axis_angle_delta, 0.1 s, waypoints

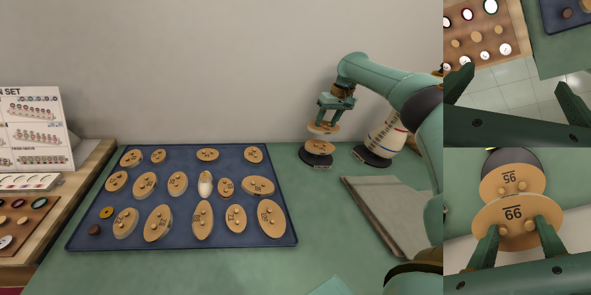R 519 -635 153, 1 0 -100, 42 91 1, 49. L 518 386 262, 0 0 -100, -78 -62 0, 110. Base. Camera 168 -33 520, 69 -29 -67, -39 -92 0

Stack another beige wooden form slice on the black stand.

right position: -0.6 0.3 -0.7; gripper: 4.4
left position: 0.0 0.0 -0.1; rotation: 0.20 0.97 -0.10 0.2
base: 0.0 0.0 0.0
